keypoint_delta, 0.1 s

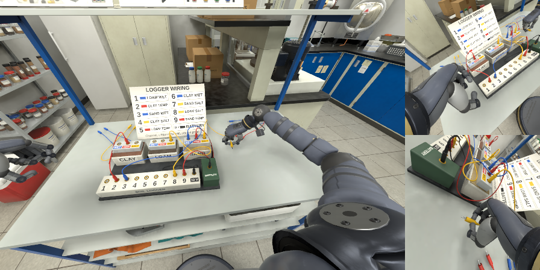R 150 517 496, 0 100 1, -100 0 9, 0, tips 17 36 105, 19 56 107, 7 44 63, -10 41 57, -22 41 52. L -446 327 218, 34 94 -4, -14 1 -99, 14, tips 17 -27 107, 17 -68 108, 6 -43 74, -10 -41 66, -21 -39 60. Base. Head -22 42. Camera 570, 0 67 74, 100 0 0

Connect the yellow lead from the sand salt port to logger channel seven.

R493450495502500507502500508t503517490i503484490m500500500r500501499l500501499 L500500500499500496501500504t500500500m500500500l501500500 B500500500 E501500
